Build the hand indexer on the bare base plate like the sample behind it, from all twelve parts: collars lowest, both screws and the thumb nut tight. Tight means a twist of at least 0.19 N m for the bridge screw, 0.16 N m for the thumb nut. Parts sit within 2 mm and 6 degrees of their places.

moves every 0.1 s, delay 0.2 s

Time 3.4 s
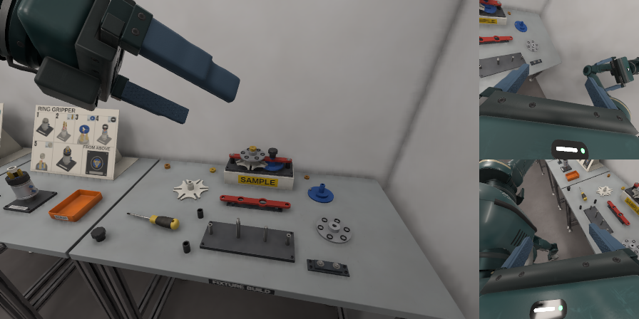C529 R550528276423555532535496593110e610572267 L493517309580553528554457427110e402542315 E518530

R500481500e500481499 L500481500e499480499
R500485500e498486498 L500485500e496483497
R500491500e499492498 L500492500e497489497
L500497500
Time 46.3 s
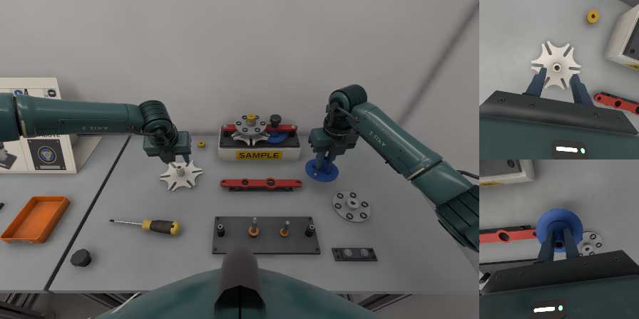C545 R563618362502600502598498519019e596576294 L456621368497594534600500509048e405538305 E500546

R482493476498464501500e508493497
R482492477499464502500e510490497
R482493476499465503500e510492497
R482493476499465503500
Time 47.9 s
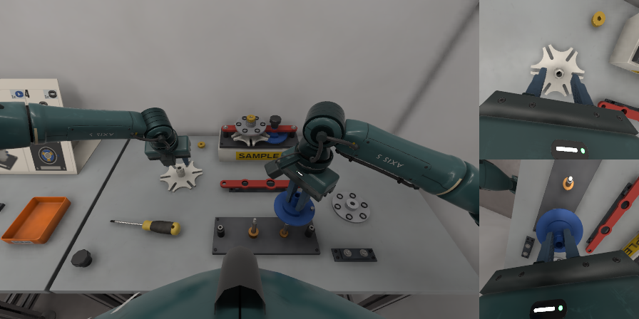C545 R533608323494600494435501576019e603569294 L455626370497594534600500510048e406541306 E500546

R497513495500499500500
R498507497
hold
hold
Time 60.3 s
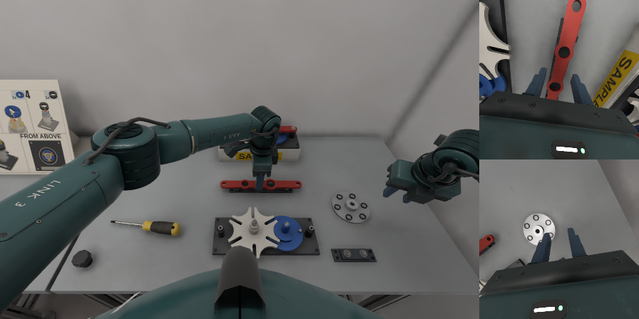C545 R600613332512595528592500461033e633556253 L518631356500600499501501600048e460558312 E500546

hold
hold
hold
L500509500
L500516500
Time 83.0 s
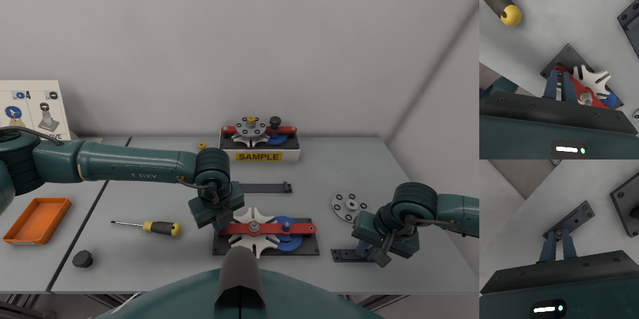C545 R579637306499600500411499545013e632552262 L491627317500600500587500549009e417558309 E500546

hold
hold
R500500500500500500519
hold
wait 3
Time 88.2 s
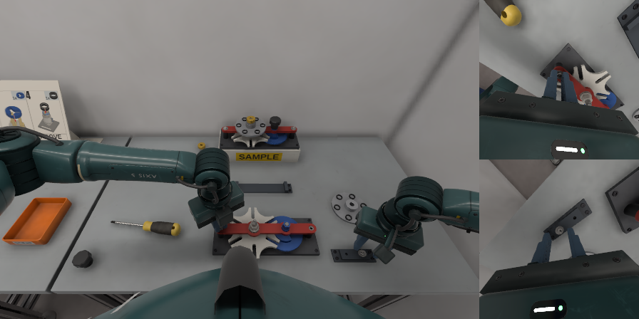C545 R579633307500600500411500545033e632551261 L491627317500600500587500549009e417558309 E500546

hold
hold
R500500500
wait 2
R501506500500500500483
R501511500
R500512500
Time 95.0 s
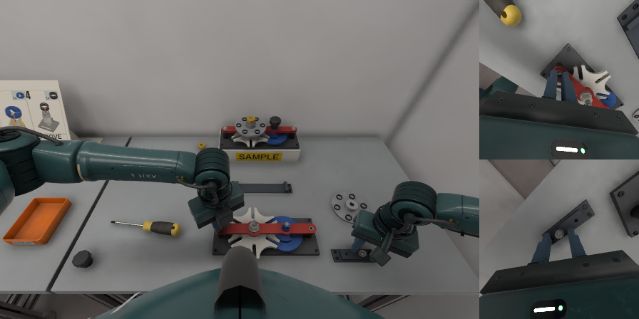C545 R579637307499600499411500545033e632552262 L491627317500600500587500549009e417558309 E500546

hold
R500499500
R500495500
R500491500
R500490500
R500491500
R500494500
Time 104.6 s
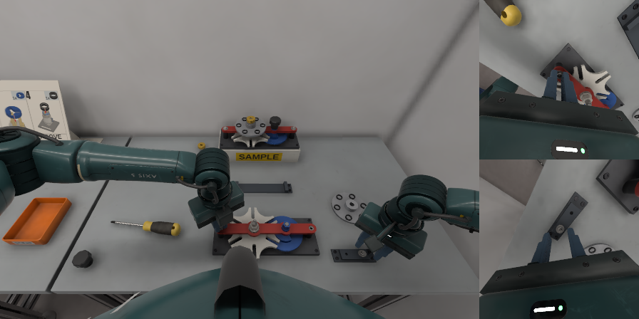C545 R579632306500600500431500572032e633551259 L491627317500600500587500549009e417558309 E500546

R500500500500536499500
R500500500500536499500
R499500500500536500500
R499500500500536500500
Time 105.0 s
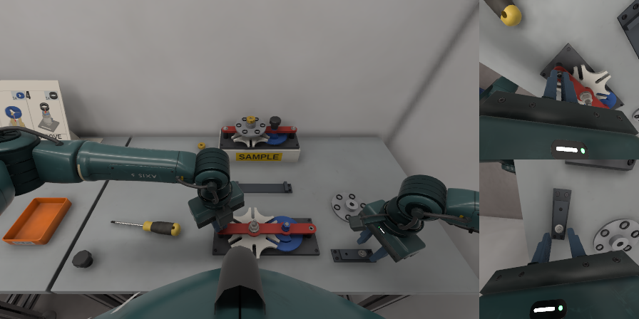C545 R579632306500600500476500597032e632552259 L491627317500600500587500549009e417558309 E500546

R499500500500534499500
R499500500500528499500
R499500500500520500500e500497502
R500500500500511500500
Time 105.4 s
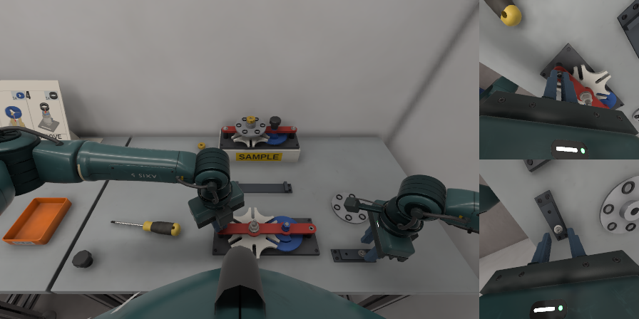C545 R579632306500600500526500596032e632553259 L491627317500600500587500549009e417558309 E500546

R500499500500505500500
R500500499
hold
R500500500500500500500
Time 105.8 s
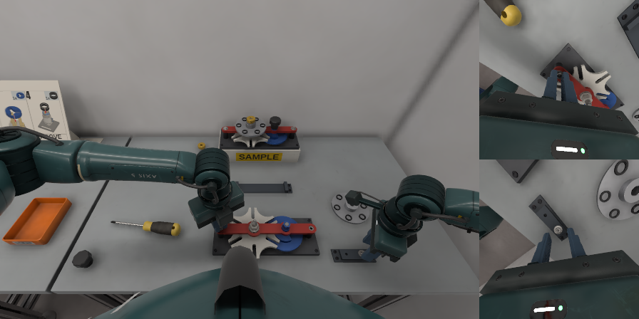C545 R579632306500600500545500589032e632552259 L491627317500600500587500549009e417558309 E500546

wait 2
R499506500500500500482
R499512500
R499512500
R499508500
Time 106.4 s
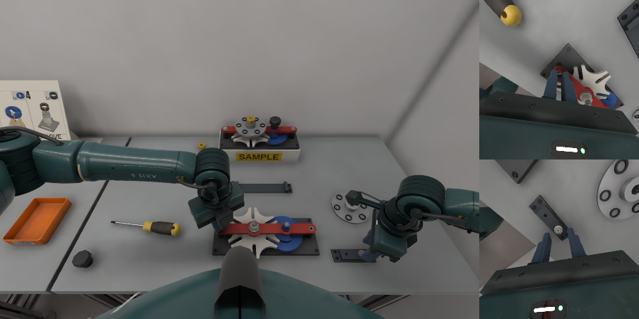C545 R579633306500600500545500589030e632552260 L491627317500600500587500549009e417558309 E500546

R500504500
R501502499
R502503499
hold
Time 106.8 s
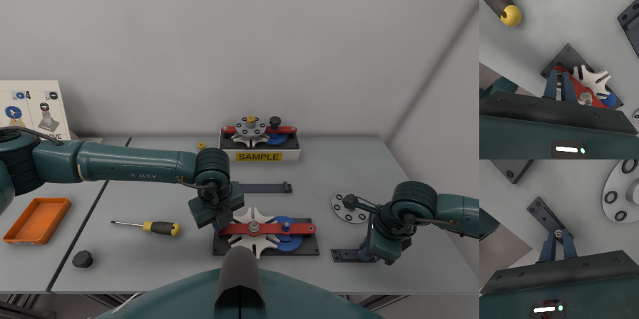C545 R578636306500600500545500589015e632554260 L491627317500600500587500549009e417558309 E500546

hold
R500502500500500500485
hold
hold
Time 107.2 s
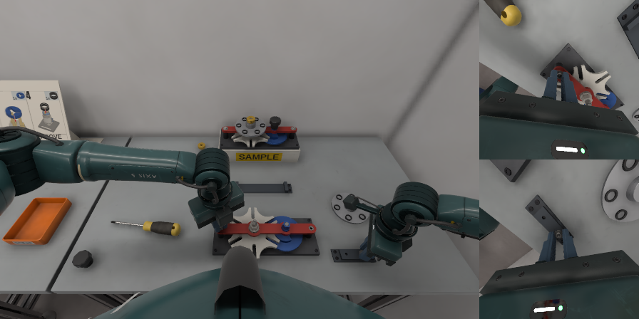C545 R579637306500600500545500589015e632554260 L491627317500600500587500549009e417558309 E500546

hold
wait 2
R498491500
R496481501500498500500
R493481503500489500500
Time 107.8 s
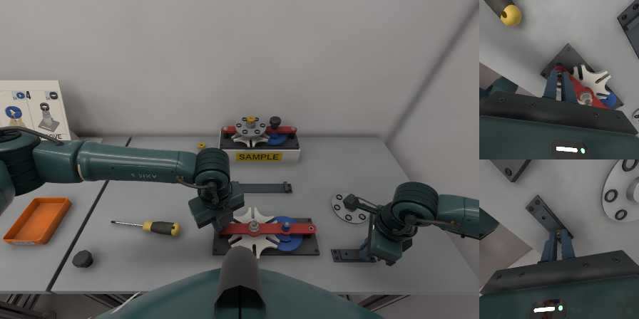C545 R579637306500600500545500589010e632554260 L491627317500600500587500549009e417558309 E500546

R491488504500478500500
R488492505500470501500
R486493506500467501500
R483494507500465500500
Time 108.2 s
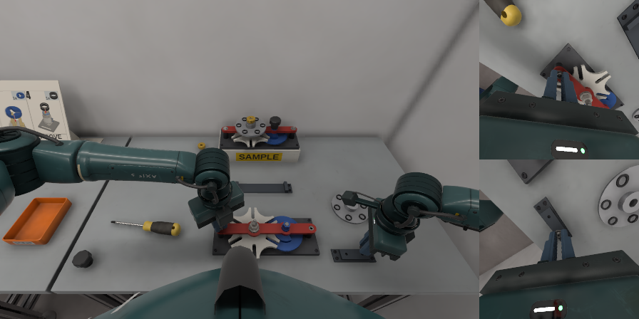C545 R576631307500600500531500595010e632553261 L491627317500600500587500549009e417558309 E500546

R483494507500465500500
R483493507500465500500
R483493506500465501500
R483494506500465501500e492499517
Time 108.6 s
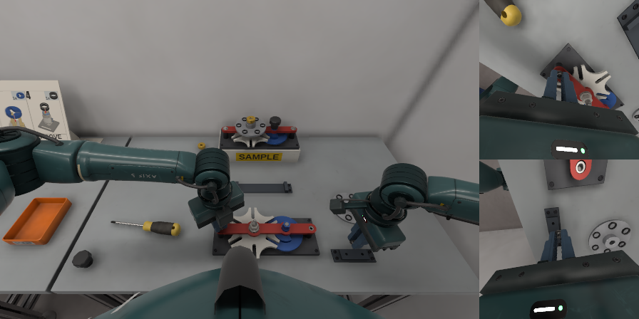C545 R570628310500600500482500598010e629554267 L491627317500600500587500549009e417558309 E500546

R483494507500465501500
R483493507500465500500
R483493507500464500500
R483494507500464500500
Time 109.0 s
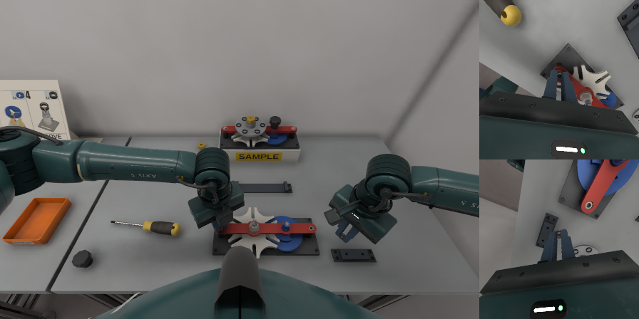C545 R563625313499600500437500577010e626554273 L491627317500600500587500549009e417558309 E500546

R483494507500465501500
R483494506500465501500
R484494506500465501500
R485494506500465500500
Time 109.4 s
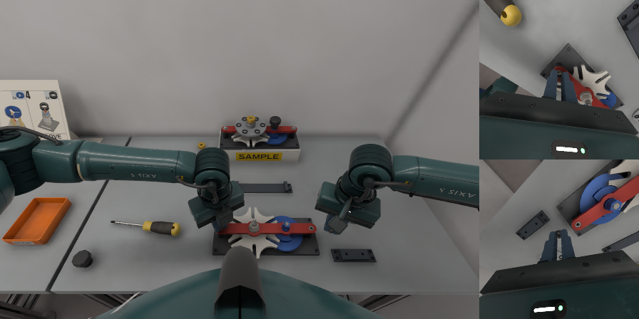C545 R556622315500600500407500536010e622555280 L491627317500600500587500549009e417558309 E500546

R487496505500467500500
R489502504501475500500
R491507503500485500500
R494507502500492500500
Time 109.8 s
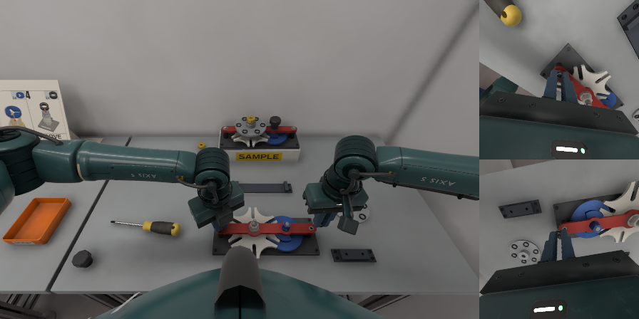C545 R550619318500600499401500487010e618554286 L491627317500600500587500549009e417558309 E500546

R497504502
hold
R500500500
R500500500500500500500
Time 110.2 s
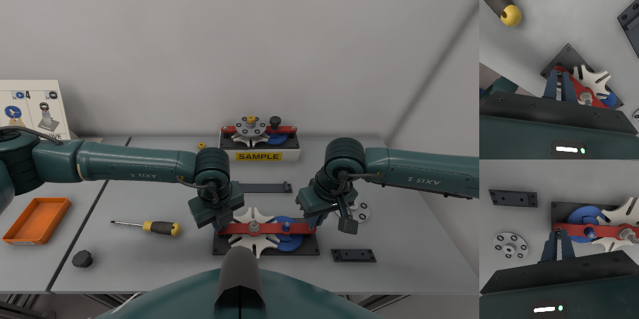C545 R547622319500600500404500472010e615556288 L491627317500600500587500549009e417558309 E500546

hold
R500500500
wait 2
R500505500
R501510500
R500511500
R500508501
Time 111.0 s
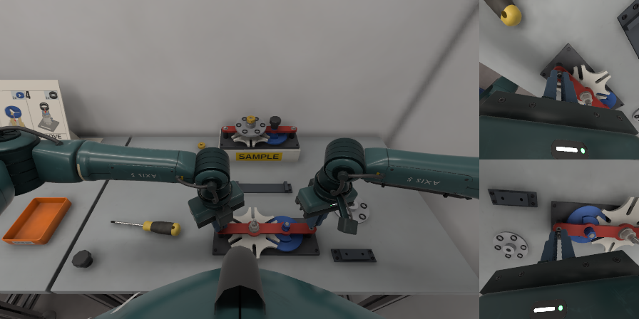C545 R547623319500600500404500472010e615556288 L491627317500600500587500549009e417558309 E500546

R500504500
hold
R500500500
hold
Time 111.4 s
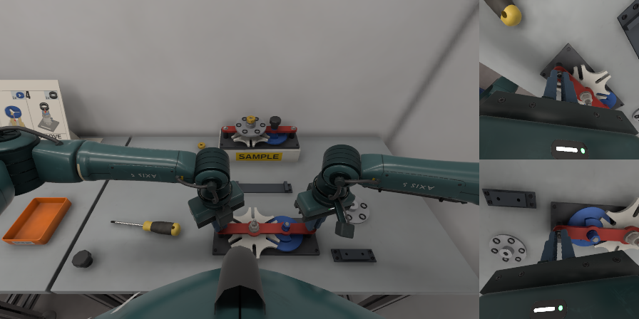C545 R547626319500600500404500472010e615557288 L491627317500600500587500549009e417558309 E500546

hold
R500502500
R500503500
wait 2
R500502500
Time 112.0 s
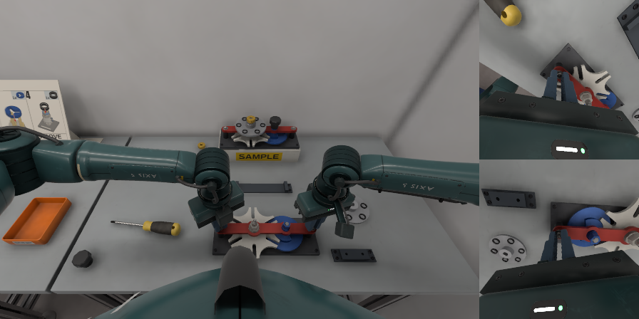C545 R547626319500600500404500472010e615558288 L491627317500600500587500549009e417558309 E500546

R500501500500503500500 L500501500500503500500
R500501500500522500500e500499500 L500501500500521500500
R500501500500544500500 L500501500500542501500
R500502500500556499500 L500501500500554501500
R500502500500557499500 L500501500500556501500
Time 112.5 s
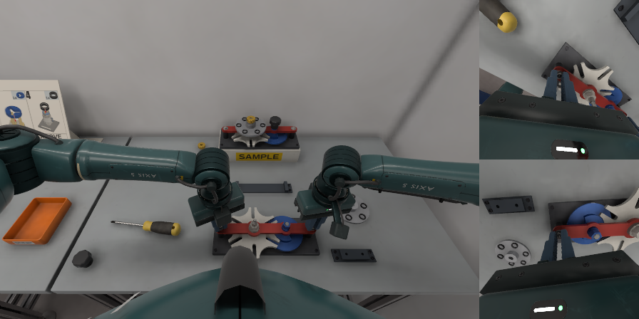C545 R547627319500600500400500492009e615558288 L491627317500600500595500532009e417557309 E500546

R500502500500557499500 L500501500500556500500
R499501500500557500500 L500501501499555500500
R499501500500558500500 L500501501499555500500e503490503
R499502501500558500500 L500501501500555500500
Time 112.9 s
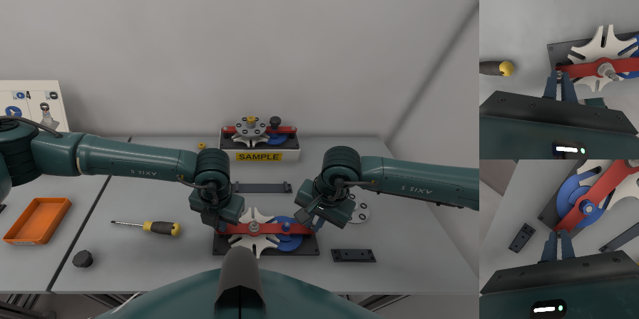C545 R548627319500600500426500567009e615560287 L491627317500600500589500454009e418554310 E500546

R499502501500557500500 L501501500501555500500
R499502501500557499500 L501501500500555500500
R499502501500558499500 L501501500500556501500
R499502501500557500500e499505498 L501501500500555500500
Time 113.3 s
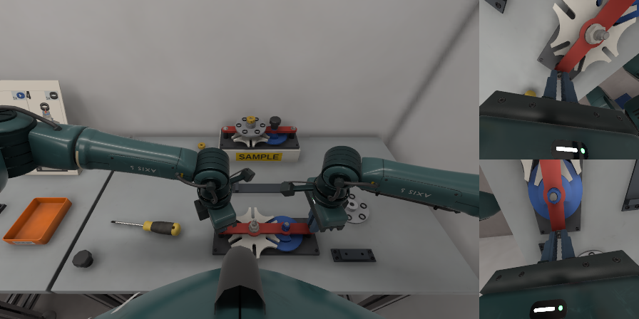C545 R548627319500600500499500600009e615564286 L490628317500600500530500405010e419550311 E500546

R499502501500557500500 L501501500500555500500
R499502502500558500500 L501501500500556500500e503491502
R499502502501558499500 L501501500500556500500
R499502502501558499500 L501501500499556501500
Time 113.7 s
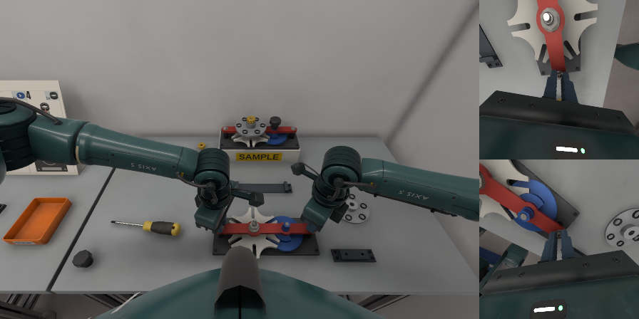C545 R548627319500600499573501569009e615566285 L490628317500600500453500411010e420547312 E500546

R499502502501557499500 L501501500499555501500
R500502502500557500500 L501501500500555500500
R500502502500558500500 L501501500500556500500
R500502502500558499500 L501501500500555500500
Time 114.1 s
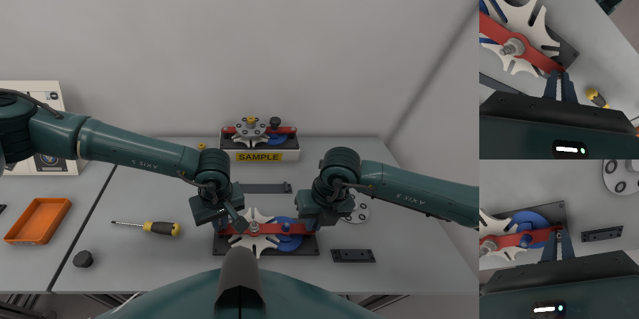C545 R547627319500600500600500494009e614570283 L490628317500600500404500471010e421544313 E500546

R500502502500558499500 L500501500500555501500e505491502
R500502502500558499500 L500501500500556501500
R500502502501557499500 L500501500500556501500
R500502502500554499500 L500501500500552501500
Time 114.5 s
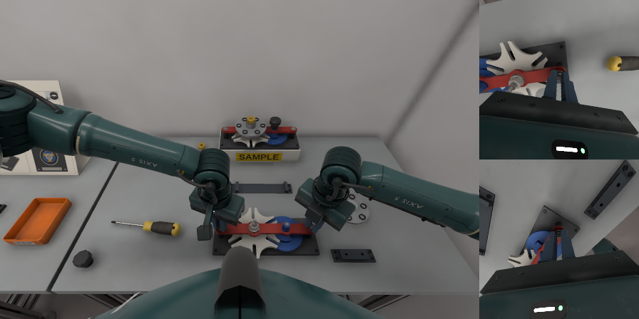C545 R547627319499600499563500422010e613574281 L491628317500600500412500548010e422541313 E500546

R500502502500535499500 L500501500500533501500
L500501500500513500500
hold
hold
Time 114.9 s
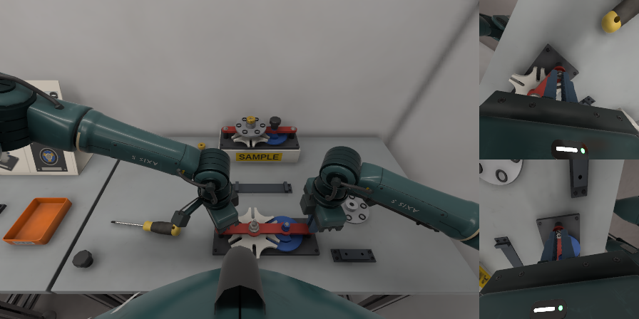C545 R547627319500600499507499400010e611579279 L490628317500600500454500589009e423539314 E500546

R500500500500500500500
hold
hold
hold
R500500501500500500510 L500501500500500500510
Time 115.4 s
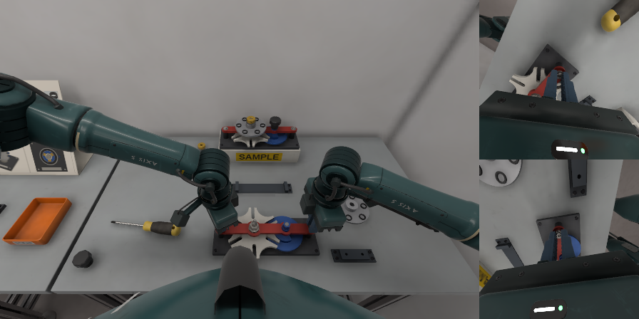C545 R547627319500600499506499400010e611579279 L491628317500600500454500589009e423539313 E500546

R500500501500500500508 L500501500500500500508
hold
hold
R500500499500498500500 L500501500500498500500
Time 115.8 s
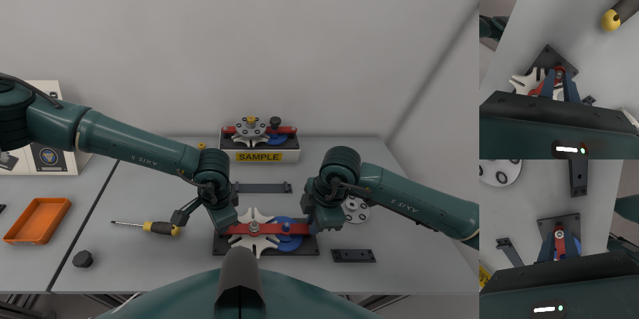C545 R547627319500600499506499400018e611579279 L491628317500600500455500589017e423539313 E500546

R500500500500483500500 L500500500500482500500
R500501501500463501500 L500500500500462500500
R500500501500450501500 L500499501500449499500
R501500500500447501500 L500499501500446499500
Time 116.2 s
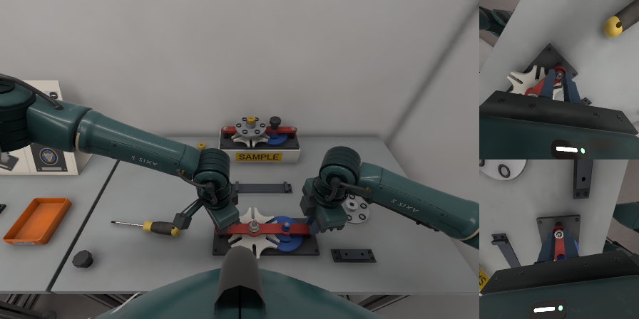C545 R547627319500600499522499402018e611578279 L490628317500600500440500580017e423539313 E500546

R501500500500447501500 L500499500500445499500e498505499
R500500500501446501500 L500500500500445500500
R500500501501447501500 L500500500500446500500
R500500500500447501500 L500500500500445499500
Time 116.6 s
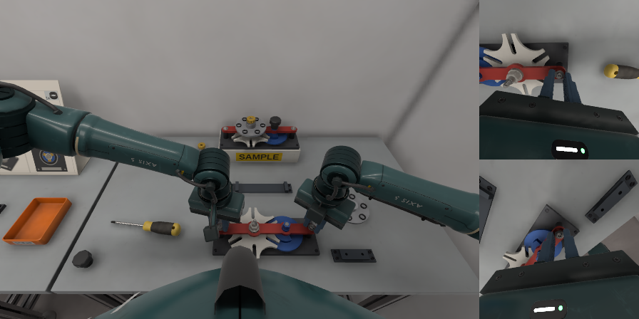C545 R547627319500600499583500444018e613574281 L491627317500600500401500516017e422542313 E500546

R500500500500447500500 L500500500500445499500e498504499
R500500500500447500500 L500500500500445499500
R500500500500447501500 L500500500500446500500
R500500500500446501500 L500501500500445500500
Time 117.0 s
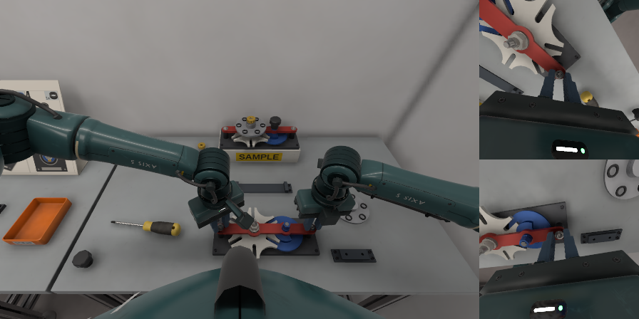C545 R547627319500600500599500517018e614571282 L491627317500600500419500442017e421544312 E500546

R500500500500447501500 L500500500500446499500
R500500500500447501500 L500500500500446499500
R500500500500447501500e502489504 L499500500500446500500e498506499
R500500500500446501500 L500500500500445500500
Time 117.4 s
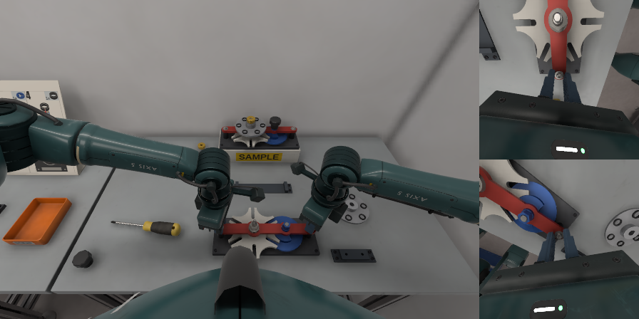C545 R547627319500600500559500581018e614568284 L491628317500600500483500401017e420548312 E500546

R500500500500447501500 L500500500500445499500
R500500500500447501500 L500501500500445499500
R500500500500447501500 L500501500500446500500
R500500500500447501496 L500500500500446500496e500505499
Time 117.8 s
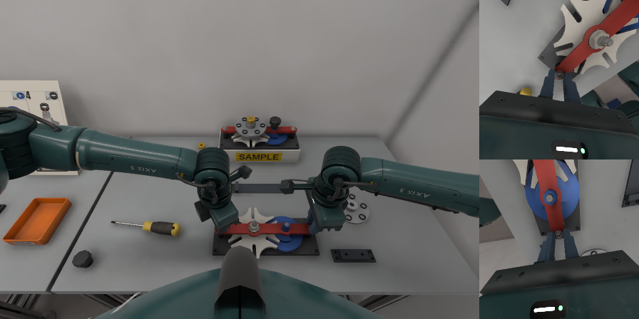C545 R547627319500600500486500599018e615564285 L490627317500600500558499419017e419551311 E500546

R500500500500447500500 L500500500500446500500
R500500500501447501500 L500500500500445500500
R500500500500447501500 L500500500500445500500
R501500500500446501500 L500500500500445500500
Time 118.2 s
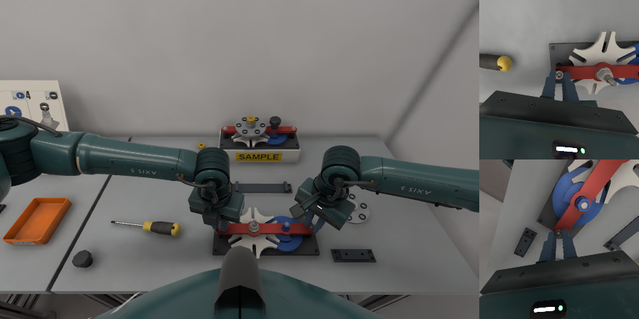C545 R547627319500600500422500562014e615561287 L491627317500600500598500482013e418554310 E500546

R500500500500446501500 L500501500500446500500
R500501500500448500500e500491504 L499502499500447500500
R500501500500465500500 L500502500500463500500
R500501500500485500500 L500502500500484500500
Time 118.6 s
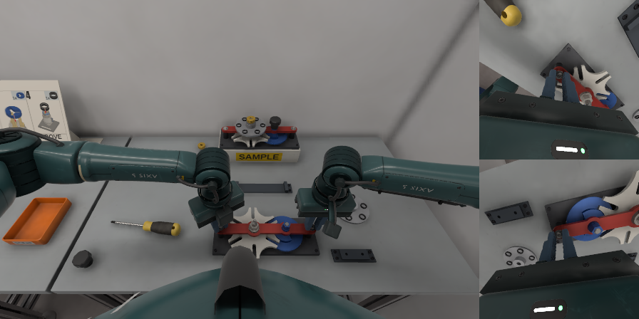C545 R547627319499600500400499490014e615559287 L491628317500600499582500557013e417559309 E500546

hold
hold
R500501500500500500486 L500502500500500500486
hold
L500502500500501500500
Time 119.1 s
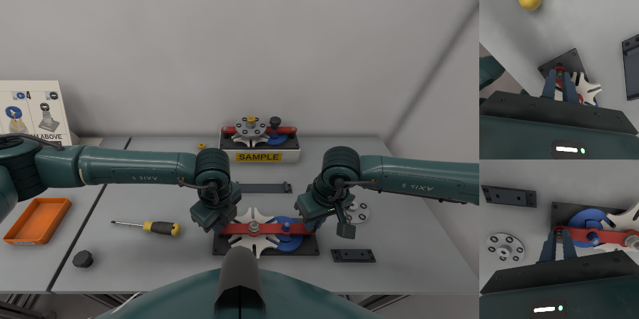C545 R547627319500600500405500469014e615557288 L491628317500600499566500575014e417561308 E500546

hold
R500501500500502500500 L500502500500502500500
R500501500500518500500 L500502500500518500500
R500501500500538500500 L500502500500540500500
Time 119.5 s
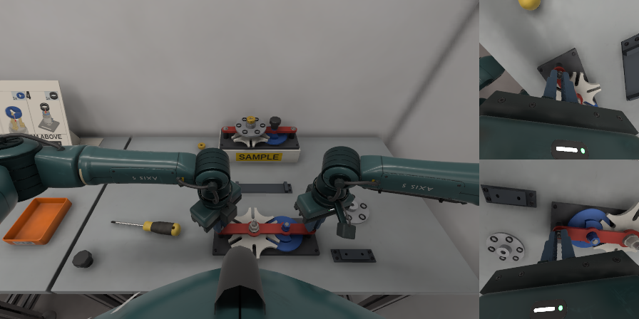C545 R547627319500600500405500468010e615557288 L491628317500600500566500575010e417561308 E500546

R500501500500551499500 L500502500500553501500e501489504
R500501500499555499500 L500502500500556501500
R500501500499556500500 L500502500500557500500
R499501500500555500500 L500502500500557500500
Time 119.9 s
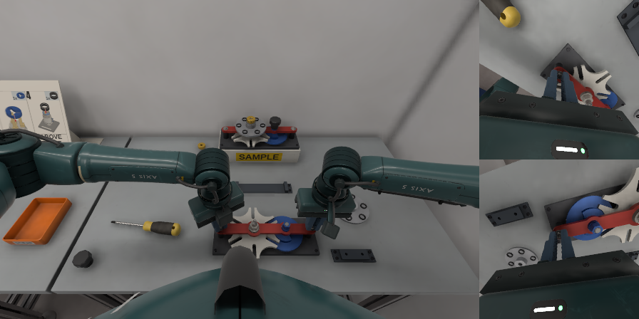C545 R547627319500600500401500512010e615559288 L491628317500600500592500539010e417558309 E500546

R499501500500555499500 L500502500500556501500e503488504
R499501501500555499500 L500502500500557501500
R499501501500555500500 L500502500500557500500
R499501501500556500500 L500502500500557500500
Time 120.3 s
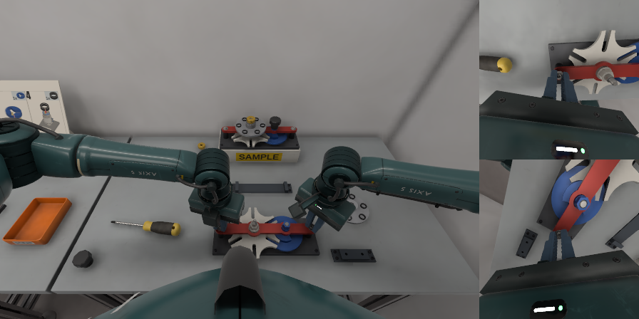C545 R548627319500600500439500579010e615562286 L491628317500600500592500462010e418554310 E500546

R499501501500555500500e499505498 L500502500500556501500
R499501501500555499500 L500502500500557501500
R499501501500555499500 L500502500500557501500
R499501501500556499500 L500502500500557500500
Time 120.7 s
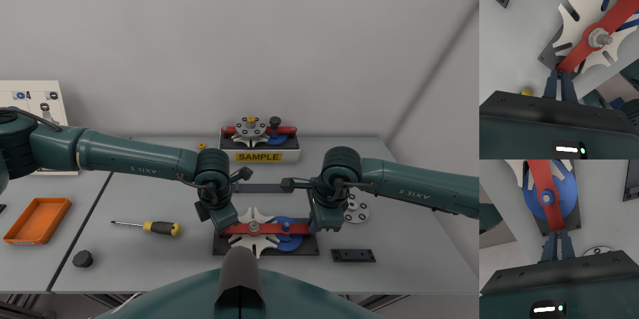C545 R548627319500600500513500599010e615565285 L491628317500600500538500407010e419550311 E500546

R499501501500555500500 L500502500500557500500e505489503
R499501502501555500500 L500502500500557501500
R499501502501556499500 L500502500500557501500
R499501502500556499500 L500502500500557501500
